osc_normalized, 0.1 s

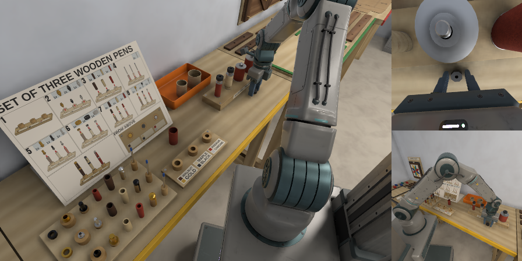R 139 -548 874, 0 -1 -100, -44 -90 1, 39. Base. Camera 217 312 1495, 12 -67 -73, -97 -23 5

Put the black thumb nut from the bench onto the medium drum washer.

[0.001, -0.001, -0.004, 0.000, 0.000, -0.007, 1.00, 0.000, 0.000, 0.000]
